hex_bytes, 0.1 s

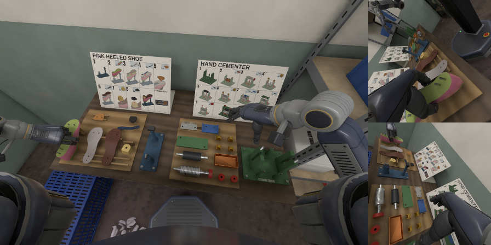R 204 446 259, 0 100 0, -64 0 77, 96, tips 15 -12 123, 21 106 124, 4 106 125, -13 107 122, -28 104 102. L -536 623 302, 3 94 34, -99 -1 11, 41, tips 16 -19 124, 24 -74 125, 6 -76 125, -10 -40 60, -21 -40 54. Base. Head 0 57. Camera 698, 0 84 54, 100 0 0

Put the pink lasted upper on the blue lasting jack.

8008008008008008000008008008008008008008008008008008008008008008007ED8087C6800800800B9B8008008008008008008008008008017F57E97FC7F47EE800800800800800
